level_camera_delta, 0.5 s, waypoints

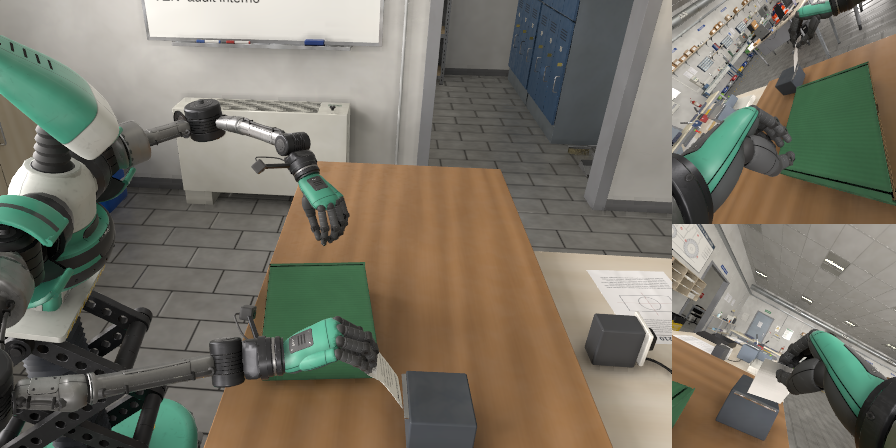R 52 625 678, 80 57 18, 58 -81 -3, 0, tips 15 43 123, 21 54 125, 4 56 125, -12 54 121, -27 53 109. L -26 630 1053, 11 98 -14, -56 18 81, 14, tips 15 -32 124, 21 -61 125, 4 -62 125, -12 -62 121, -28 -64 109. Base. Camera 1597, 0 49 87, 100 -1 0

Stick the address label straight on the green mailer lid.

R490496518501500499500t500505498i500495498m500499499r500500500l500500500 L503501500501501500500t500500500i500500500m500500500r500500500l500500500 B500500500
